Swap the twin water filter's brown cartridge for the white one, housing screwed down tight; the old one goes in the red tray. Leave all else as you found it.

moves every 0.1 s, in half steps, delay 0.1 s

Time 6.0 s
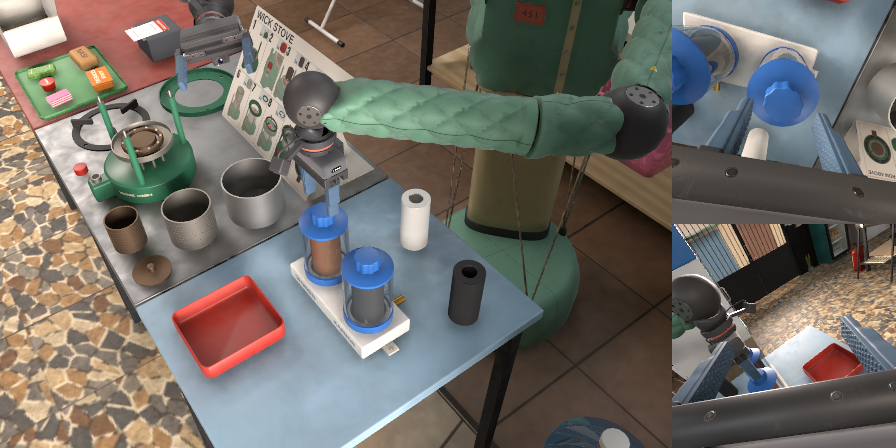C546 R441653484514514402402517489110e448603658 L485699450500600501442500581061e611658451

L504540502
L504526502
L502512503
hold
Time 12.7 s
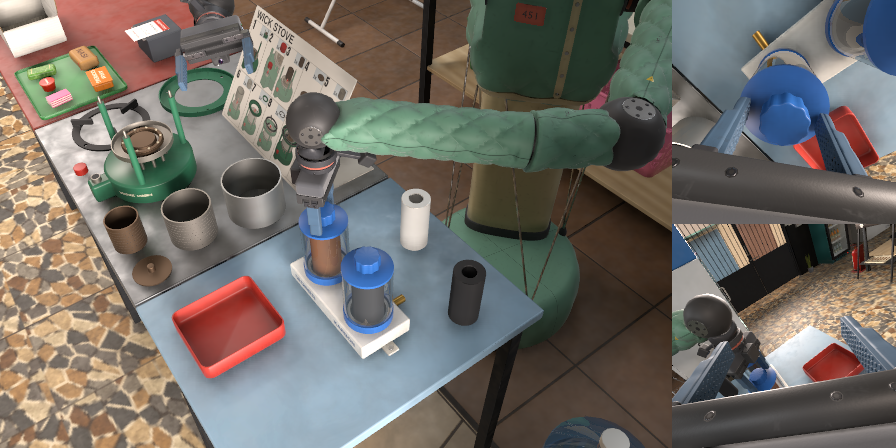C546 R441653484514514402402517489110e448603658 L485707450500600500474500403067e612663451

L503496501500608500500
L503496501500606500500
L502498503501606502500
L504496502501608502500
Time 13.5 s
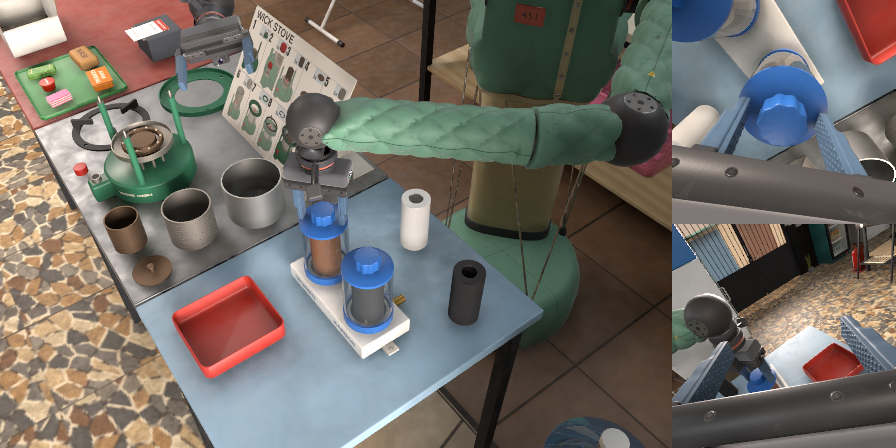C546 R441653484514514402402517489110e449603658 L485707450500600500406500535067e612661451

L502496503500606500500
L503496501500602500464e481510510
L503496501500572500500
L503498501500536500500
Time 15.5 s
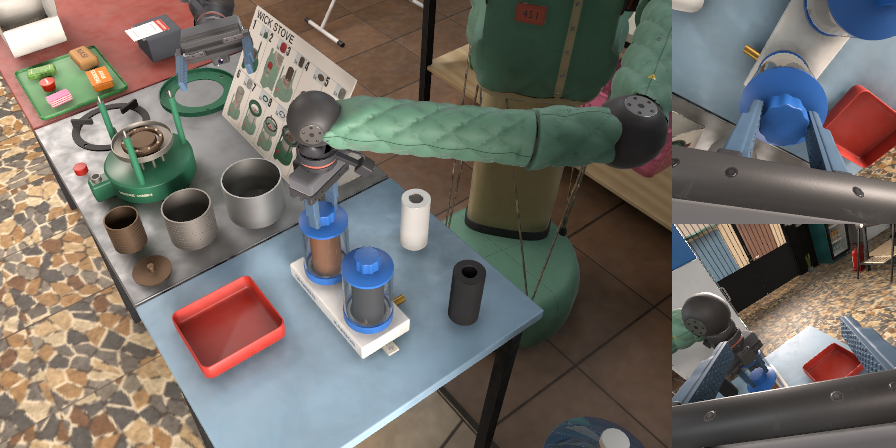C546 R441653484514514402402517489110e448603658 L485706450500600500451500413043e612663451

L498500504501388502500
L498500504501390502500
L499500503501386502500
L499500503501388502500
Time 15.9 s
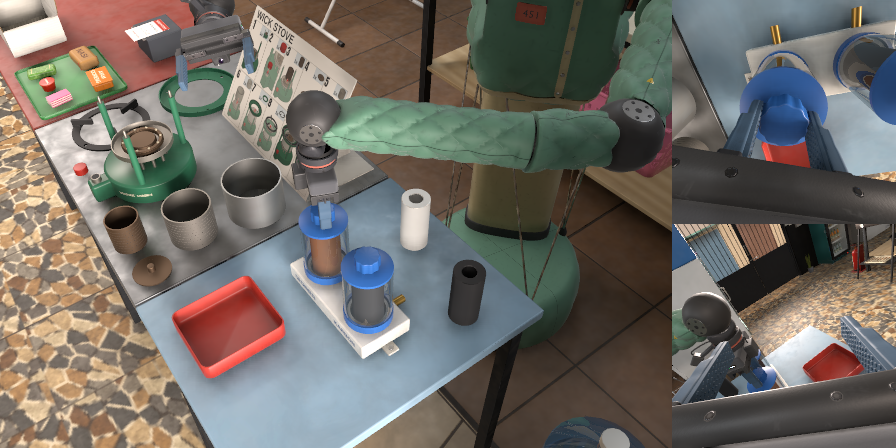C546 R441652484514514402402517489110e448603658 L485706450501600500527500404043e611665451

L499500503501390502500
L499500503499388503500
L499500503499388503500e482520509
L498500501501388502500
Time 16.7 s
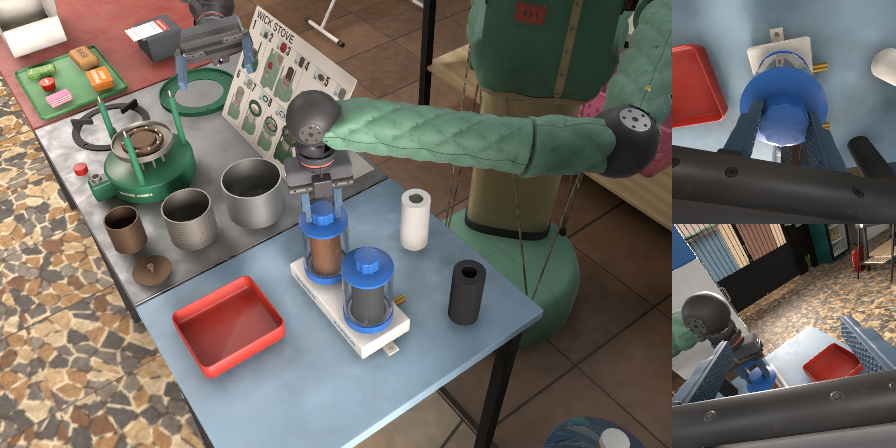C546 R441653484514514402402517489110e448603658 L485706450500600500596500529043e611669452

L501500502501388502500
L501500502501394502500
L501500502500432500500
L502500503500474500500
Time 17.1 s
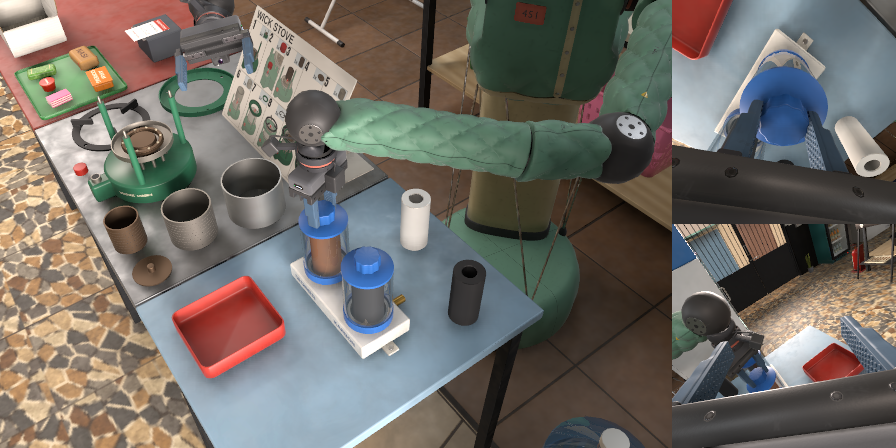C546 R441653484514514402402517489110e448603658 L485706450500600500548500588043e610672452

hold
hold
L504496502500500500500
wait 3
L504498502500506500524
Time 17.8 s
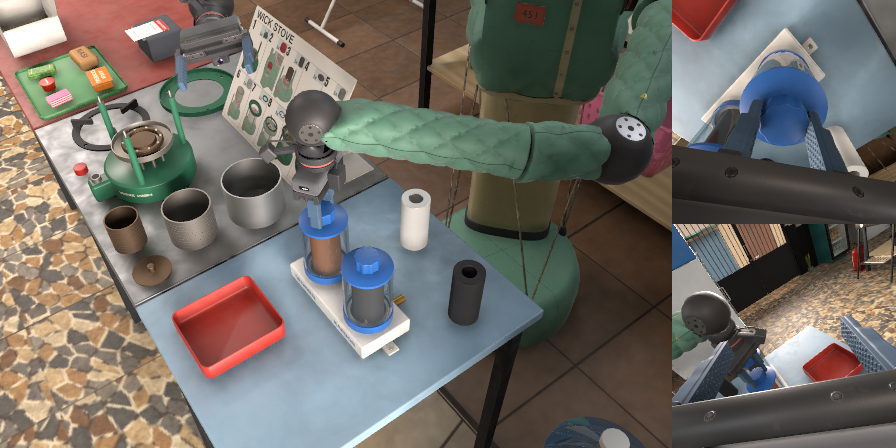C546 R441653484514514402402517489110e448603658 L485706450500600500538500592043e610673452

L502500503500520500500
L502500503498554501500
L501498502498586501500
L503496501500604500500
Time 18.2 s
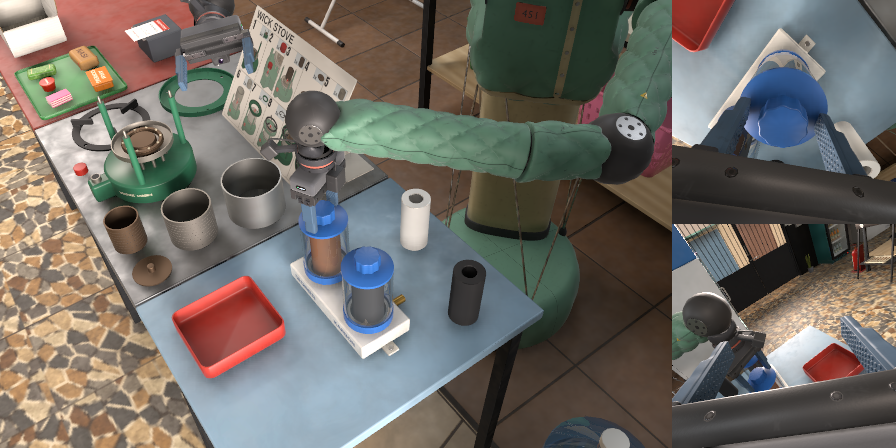C546 R441652484514514402402517489110e448603658 L485706450500600500548500588067e610672452

L503496501500608500500
L504496502500608500500
L504496502500606500500
L504496502500608500500e484500508
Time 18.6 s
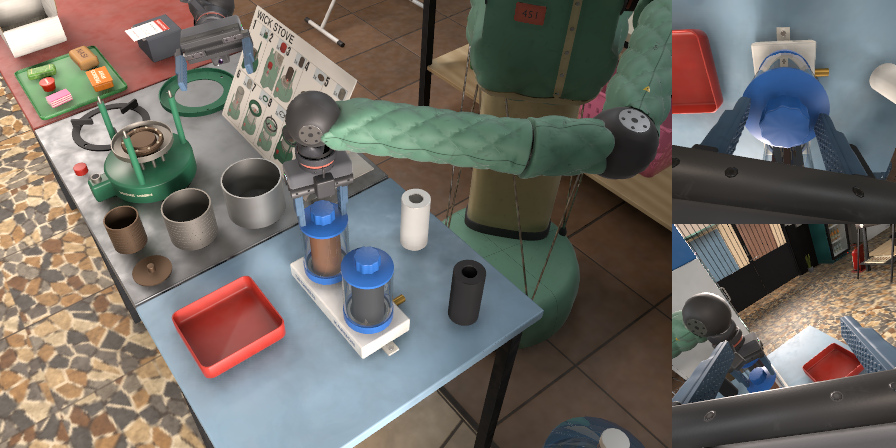C546 R441653484514514402402517489110e448603658 L485706450500600500597500523067e611669452

L503496501500610500500
L503496501500606500500
L503496501500606500500
L504496502501608502500
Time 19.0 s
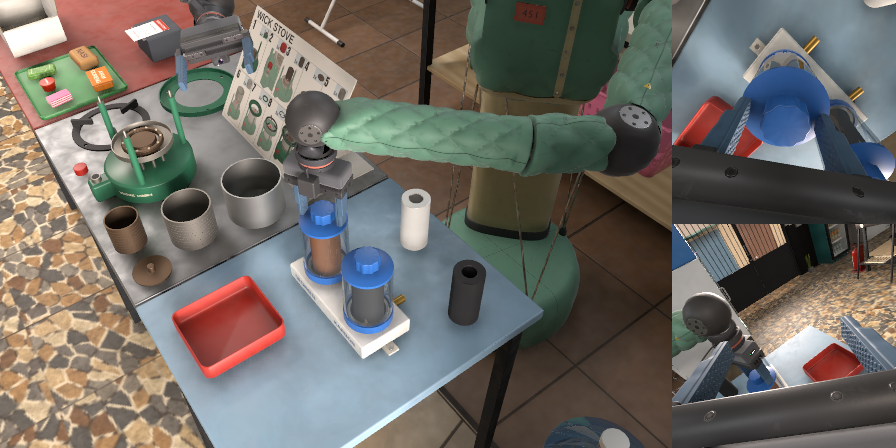C546 R441653484514514402402517489110e448603658 L485706450500600500585500448067e611667451

L504496502501608502500
L504498502500608500500
L503498501498608501500
L501496502500606500500
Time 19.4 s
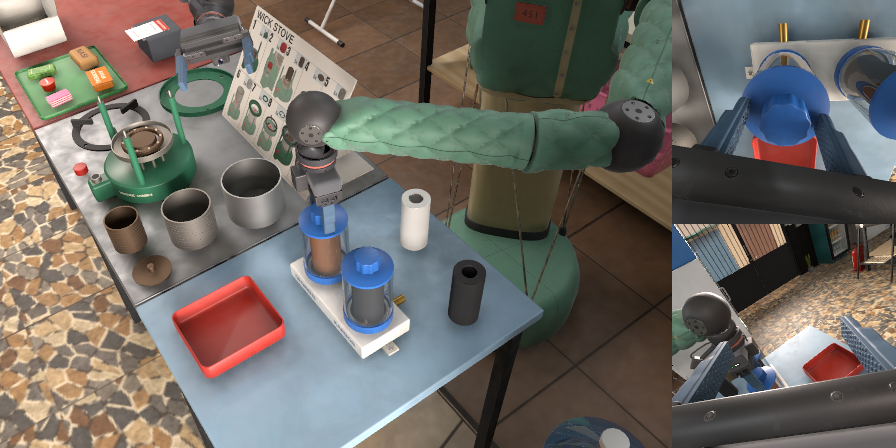C546 R441652484514514402402517489110e448603658 L485706450500600500523500403067e612664451

L503496501500606500500e484500508
L502496503500610500500
L504496502501610502500
L504494502501608502500
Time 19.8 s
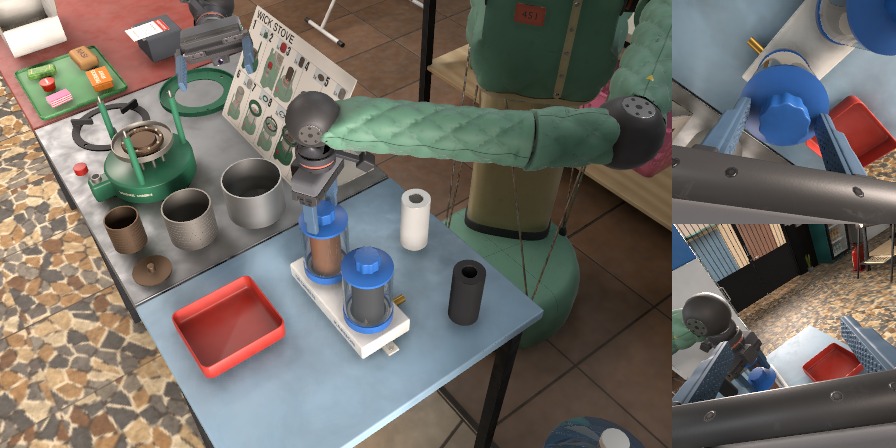C546 R441653484514514402402517489110e449603658 L485707450500600500448500414067e612663451

L503498501500608500500
L501498502500608500500
L502496503500608500500
L504496502500606500500
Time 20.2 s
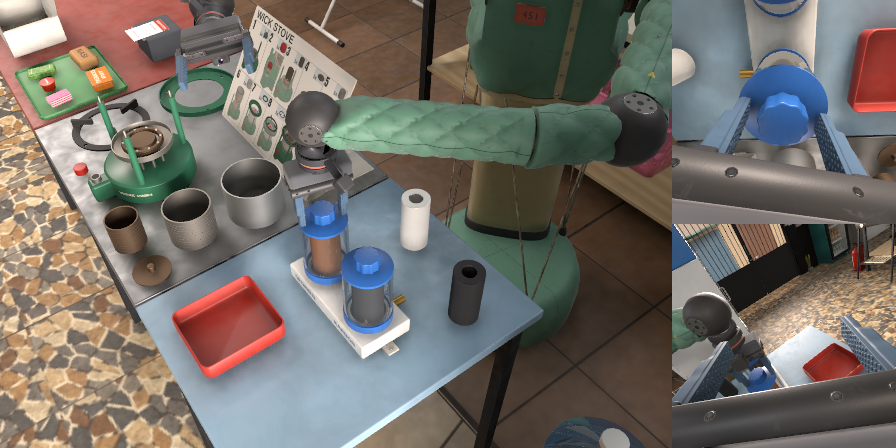C546 R441652484514514402402517489110e449603658 L485706450500600500403500477067e612661451

L504496502498610501500
L503496501498608501500e484506508
L503496501500610500500
L503496501500608500500
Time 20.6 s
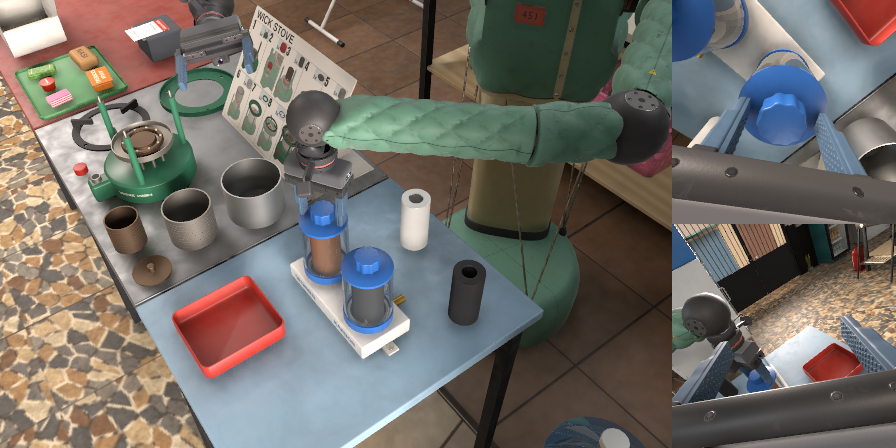C546 R441653484514514402402517489110e449603658 L485706450500600500415500552067e612660451

L503496501500600500464
L504498502500572500500
L502498503500536500500
L502498503500506500500
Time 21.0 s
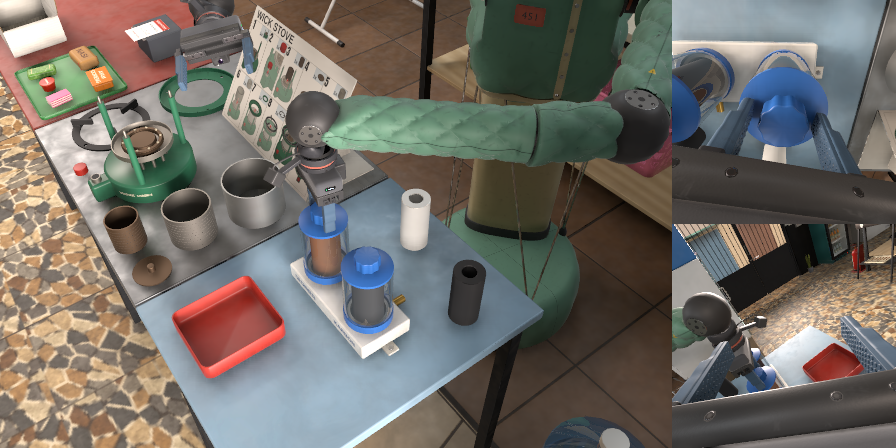C546 R441652484514514402402517489110e449603658 L485706450500600500466500594050e612660451

L502500503500484500500
L502500503500446500500
L502500503500410500500
L502500503500392500500e485514510
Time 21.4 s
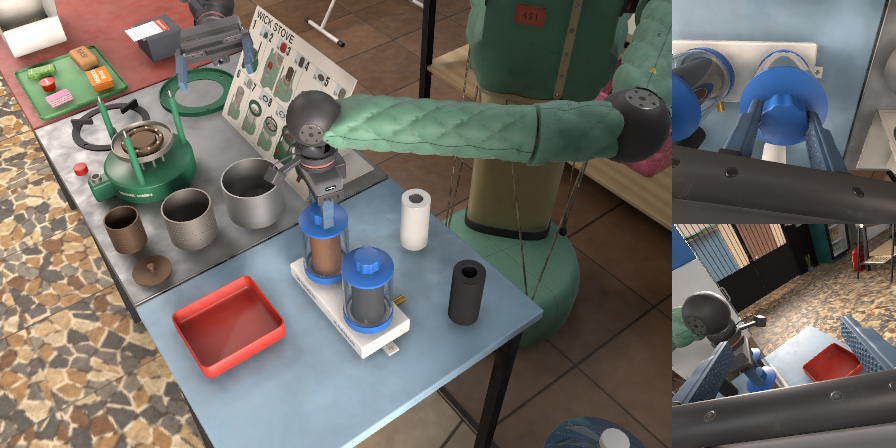C546 R441653484514514402402517489110e449603658 L485706450500600500455500589043e612660451

L502500503500388500500
L502500503500390500500
L501500504500390500500
L501500504500390500500
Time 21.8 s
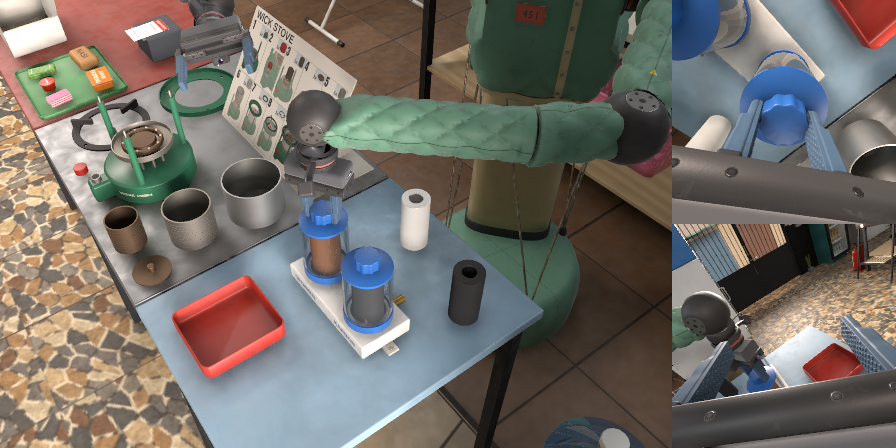C546 R441653484514514402402517489110e448603658 L485706450500600500405500532043e612660451

L501500504500390500500e481518510
L501500504500388500500
L501500504500388500500
L501500504503390501500
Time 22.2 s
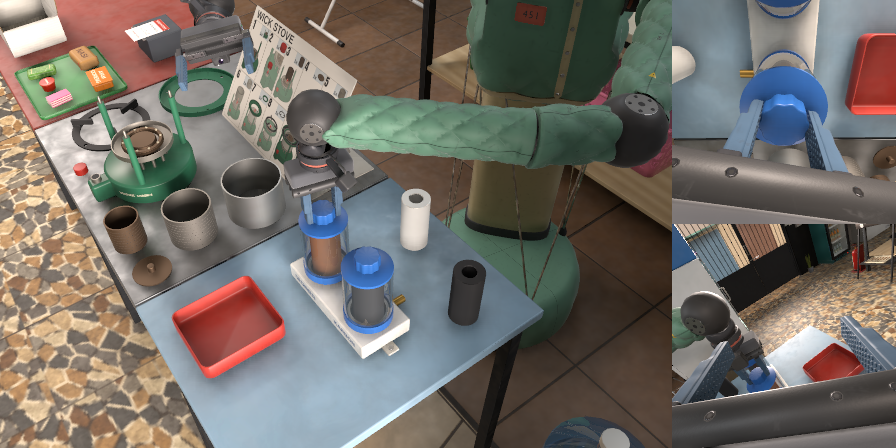C546 R441653484514514402402517489110e448603658 L485706450500600499411500455043e612662451

L501500504501388502500
L501500504501386502500
L499500503501388502500
L499500503501390502500e481522510
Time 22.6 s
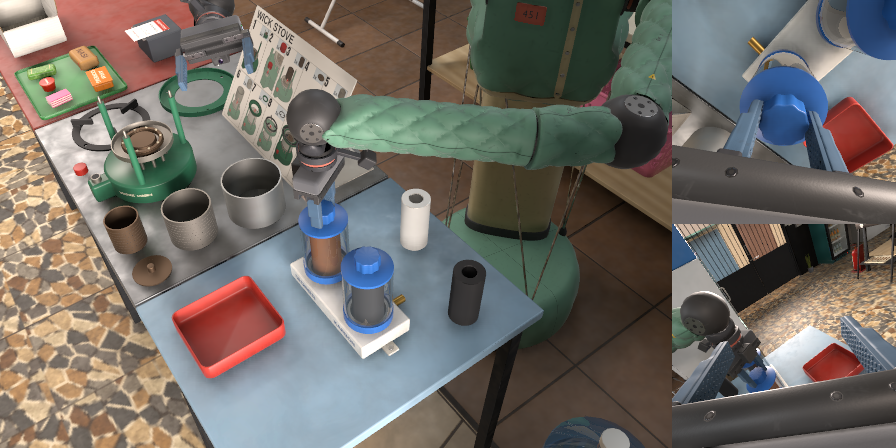C546 R441652484514514402402517489110e448603658 L485705450500600500469500405043e612663451

L499500503501390502500
L499500503501390502500
L499500503501386502500
L499500503501388502500
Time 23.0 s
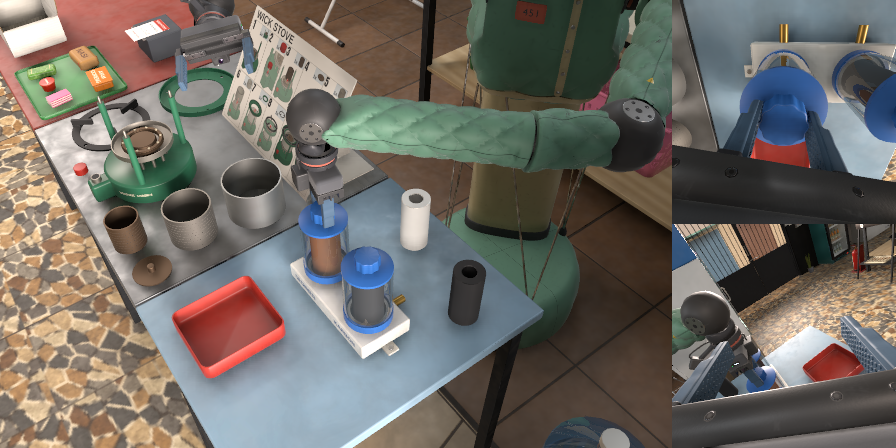C546 R441653484514514402402517489110e448603658 L485705450500600500546500411043e611665451

L499500503501386502500
L499500503501390502500
L499500503501388502500
L501500502501388502500e487522509
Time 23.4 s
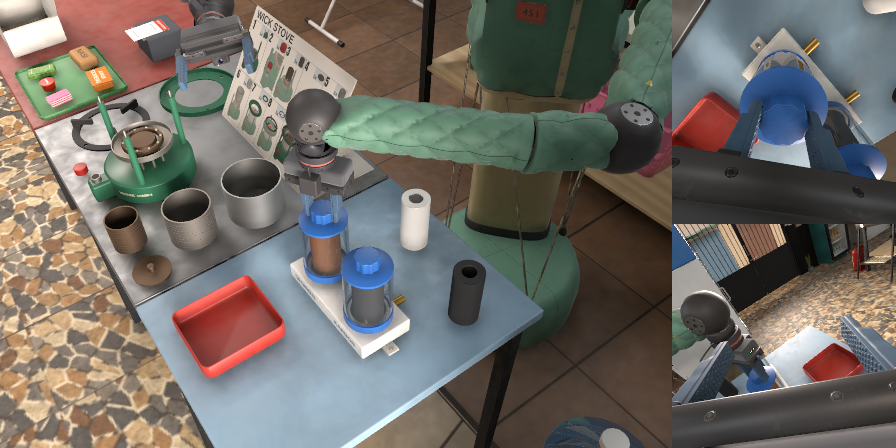C546 R441652484514514402402517489110e448603658 L485705450500600500595500470043e611666451

L501500502499390503500
L501500502498390501500
L501500502500386500500
L501500502501386502500
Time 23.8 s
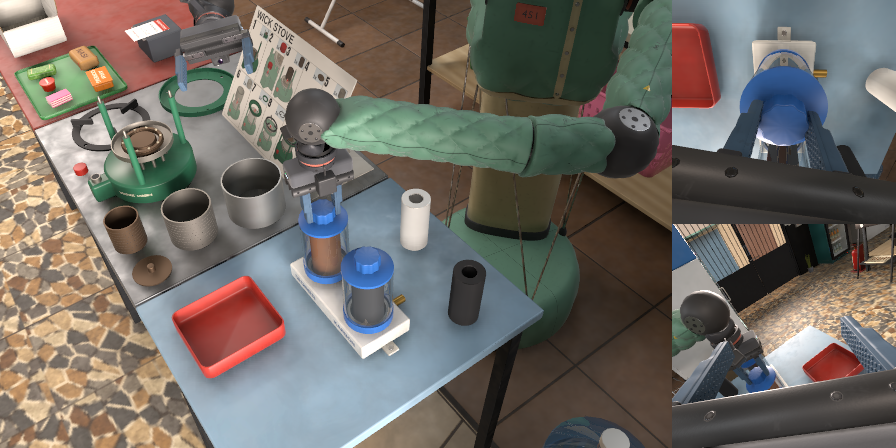C546 R441652484514514402402517489110e448603658 L485705450500600500589500546043e611669452

L501500502501394502500e482526512
L501500502500434500500
L502500503500472500500
hold
